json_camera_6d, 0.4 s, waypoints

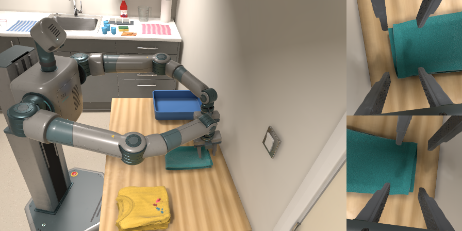R 171 197 1298, 10 62 78, 99 -16 0, 60. L 170 131 1387, -2 88 48, -99 5 -12, 60. Base. Camera 1798, 8 -79 -61
{"right": {"position": [0.171, 0.197, 1.298], "rotation": [-0.130, -0.769, 0.626, 0.986, -0.164, 0.003], "gripper": 0.060}, "left": {"position": [0.170, 0.131, 1.387], "rotation": [0.131, 0.476, -0.869, -0.991, 0.049, -0.122], "gripper": 0.060}, "base": [0.000, 0.000, 0.000]}

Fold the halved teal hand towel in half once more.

{"right": {"position": [0.168, 0.178, 1.279], "rotation": [-0.131, -0.773, 0.620, 0.985, -0.170, -0.004], "gripper": 0.060}, "left": {"position": [0.170, 0.109, 1.371], "rotation": [0.128, 0.482, -0.867, -0.992, 0.063, -0.111], "gripper": 0.060}, "base": [0.000, 0.000, 0.000]}
